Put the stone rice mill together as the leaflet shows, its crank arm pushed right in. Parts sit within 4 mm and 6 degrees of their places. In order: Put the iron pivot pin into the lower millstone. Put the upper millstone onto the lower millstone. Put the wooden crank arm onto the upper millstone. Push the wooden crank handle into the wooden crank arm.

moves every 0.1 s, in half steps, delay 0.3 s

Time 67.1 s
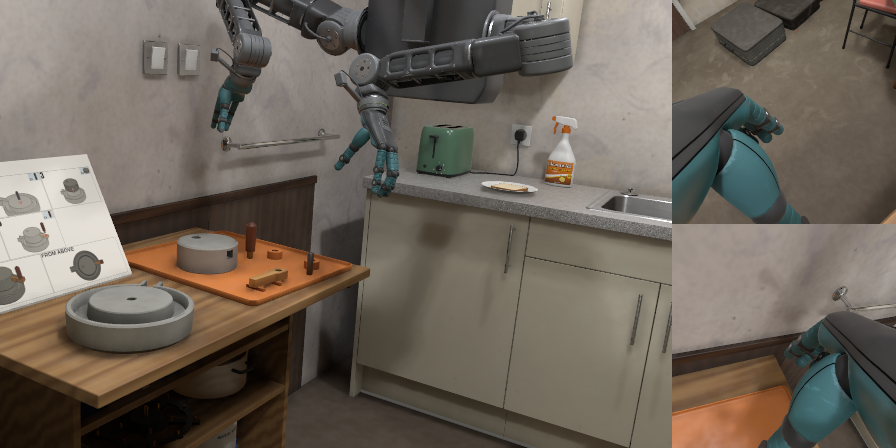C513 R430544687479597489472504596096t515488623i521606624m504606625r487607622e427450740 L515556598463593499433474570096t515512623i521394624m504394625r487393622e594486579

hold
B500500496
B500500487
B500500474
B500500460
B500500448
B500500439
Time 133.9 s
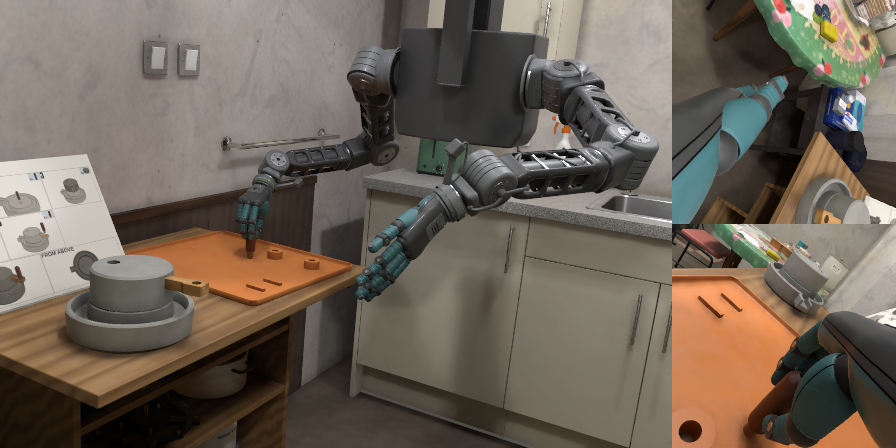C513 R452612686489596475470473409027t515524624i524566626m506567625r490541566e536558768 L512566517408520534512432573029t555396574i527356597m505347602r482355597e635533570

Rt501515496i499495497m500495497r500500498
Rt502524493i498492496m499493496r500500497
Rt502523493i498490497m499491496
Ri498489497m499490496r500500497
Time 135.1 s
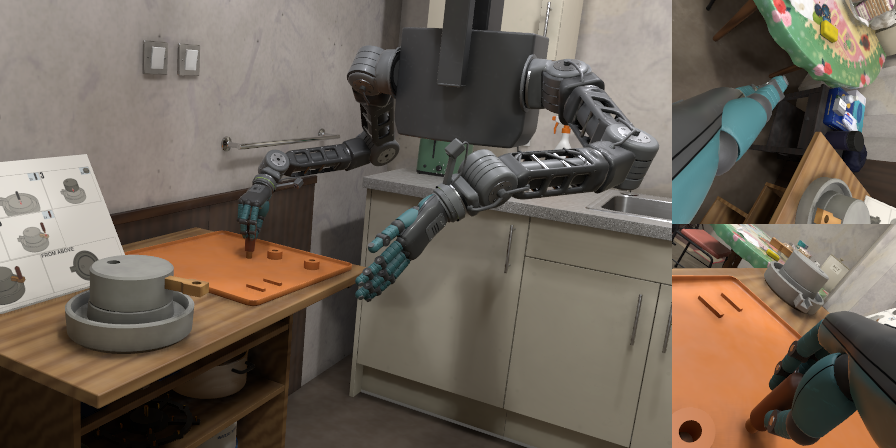C513 R453612686489596475470473409019t515528624i524560625m505563625r490542558e536558768 L512566517408520534512432573029t555396574i527356597m505347602r482355597e635533570

R498452501
R500472500
hold
hold
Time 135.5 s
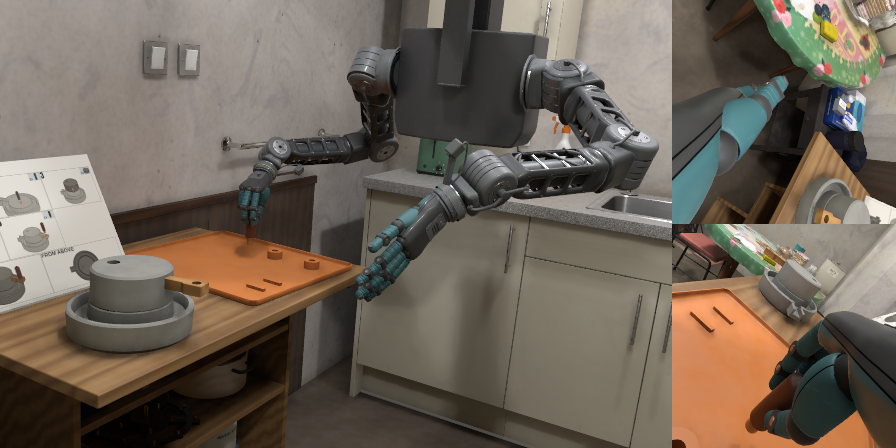C513 R453603686489596475470473409019t515528624i524560625m505563625r490542557e536555770 L512566517408520534512432573029t555396574i527356597m505347602r482355597e635533570

R500500500
hold
B500498507
B500495519
B500491533
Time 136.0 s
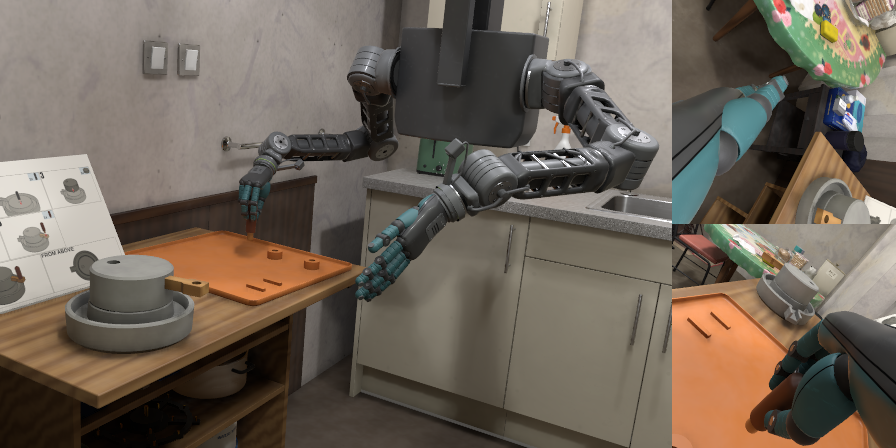C513 R453599686489596475470473409019t515528624i524560625m505563625r490542556e536554771 L512566517408520534512432573029t555396574i527356597m505347602r482355597e635533570

B500487545
B499484555
B498482564
B498480571
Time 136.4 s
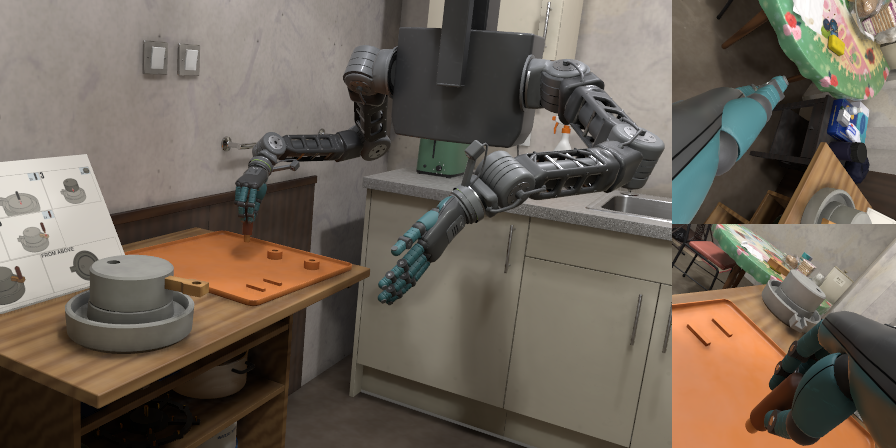C513 R451599678491596474476473407019t515528624i524560625m505563625r490542556e530554770 L522566514406520527507432573029t555396574i527356597m505347602r482355597e640533574

B496478575
B494478575
B494479574
B494481570
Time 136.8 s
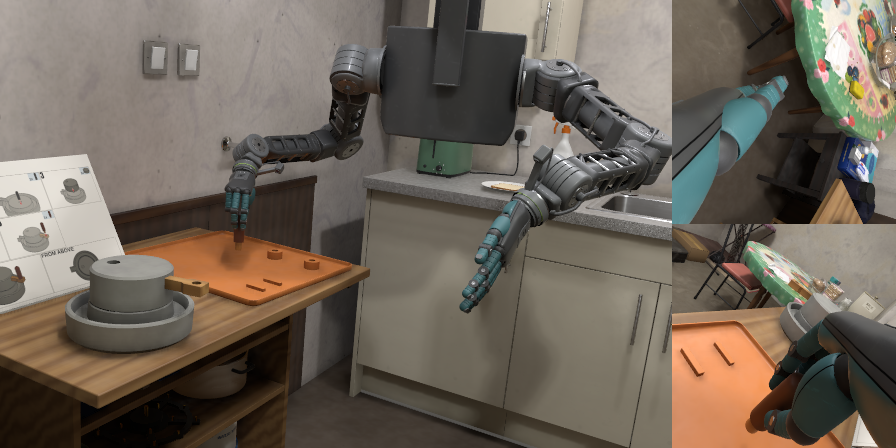C513 R448599657496596473495473404019t515528624i524560625m505563625r490542556e508554763 L550566510402520508492432573029t555396574i527356597m505347602r482355597e653533591

B493484564
B493487556
B494489545
B495492533
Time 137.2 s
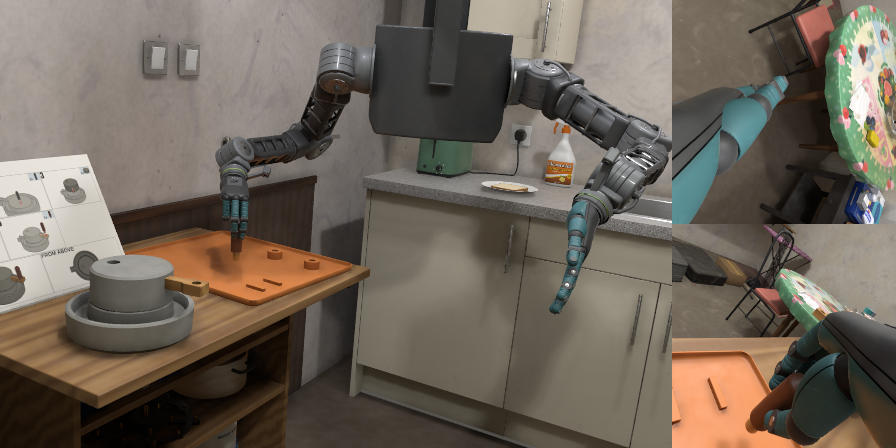C513 R450599636502596473516473405019t515528624i524560625m505563625r490542556e486554752 L582566514403520487476432570029t555396574i527356597m505347602r482355597e665533616

B497495520
hold
hold
hold
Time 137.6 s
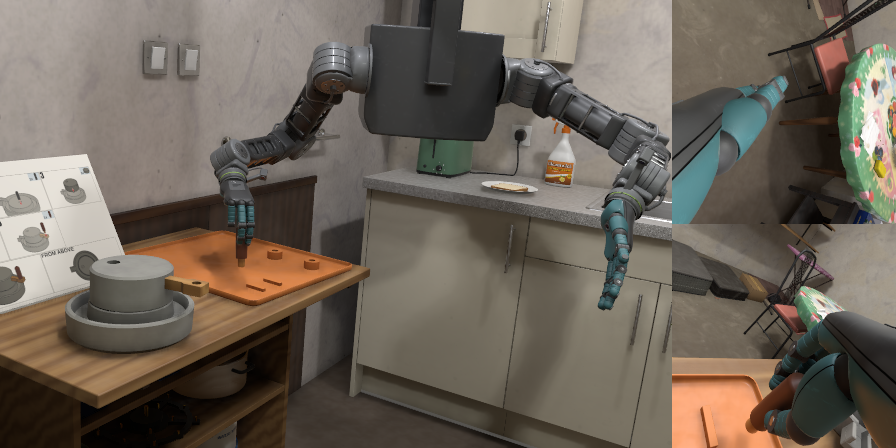C513 R454599625506596474528473408019t515528624i524560625m505563625r490542556e474554743 L600566521405520475468432566029t555396574i527356597m505347602r482355597e670533634

hold
hold
R497490473500506500500
R494482445503512501500
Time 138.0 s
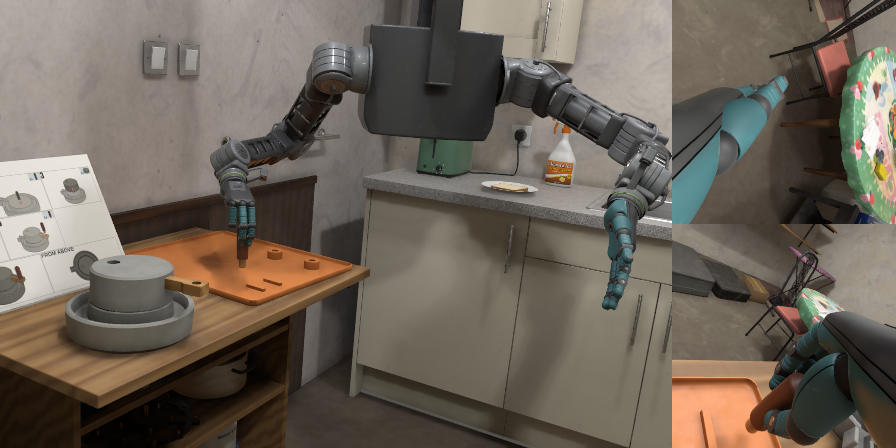C513 R454599625506596473528473408019t515528624i524560625m505563625r490542556e473554742 L601566521405520474468432566029t555396574i527356597m505347602r482355597e670533635

R490474419503518501500
R490470408503520501500
R492468406503522501500e477556413
R489466405501522504500e483554405
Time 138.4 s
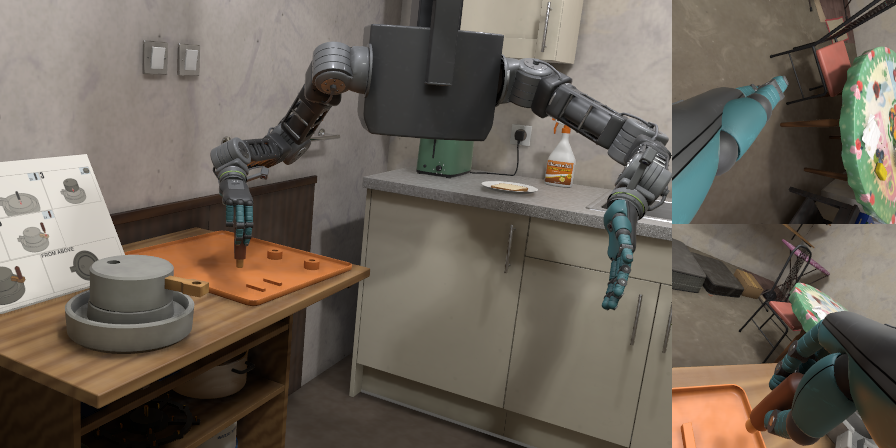C513 R454598619505596474524474407019t515528624i524560625m505563625r490542556e470557738 L601566521405520474468432566029t555396574i527356597m505347602r482355597e670533635

R489468405501522504500
R489468405503522501500
R489468405503522501500
R489466405501522504500
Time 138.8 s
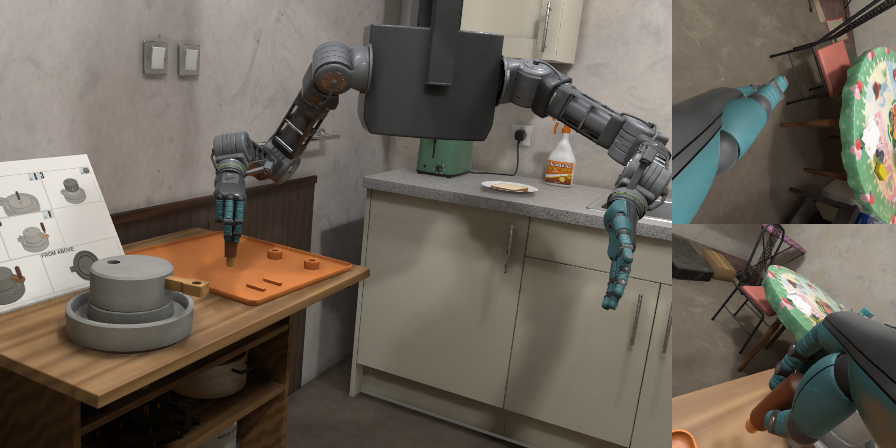C513 R451591599499597475509475404019t515528624i524560625m505563625r490542556e465568720 L601566521405520474468432566029t555396574i527356597m505347602r482355597e670533635

R489468405501522504500i498489496m501491497r500501499
R489468405503522501500
R489468405503522501500
R490468406501520504500
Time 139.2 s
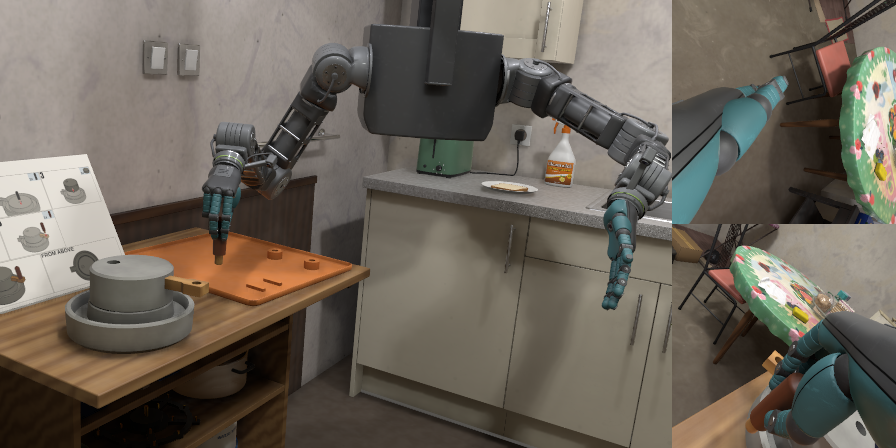C513 R448583576494597477491477403019t515528624i524560625m506563625r490543556e461575696 L601566521405520474468432566029t555396574i527356597m505347602r482355597e670533635

R490474408501520504500
R491482417501520502500
R496506444501514502500
R498528475
